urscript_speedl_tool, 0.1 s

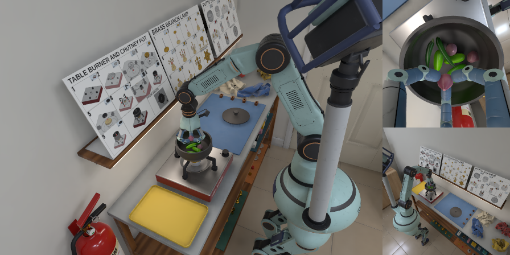R -48 756 848, 0 100 0, 4 0 -100, 20, tips 0 -19 132, 15 8 131, -15 9 132. Base. Camera 1791, -4 62 78, 100 7 0

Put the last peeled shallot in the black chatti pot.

speedl(in_tool([0.006, -0.005, 0.077, -0.03, 0.05, 0.00]), a=5)
rq_move(245)
set_thumb([0.000, -0.009, 0.007])
set_index([0.020, 0.007, 0.018])
set_middle([-0.026, 0.001, 0.011])
set_base([0.000, 0.000, 0.00])
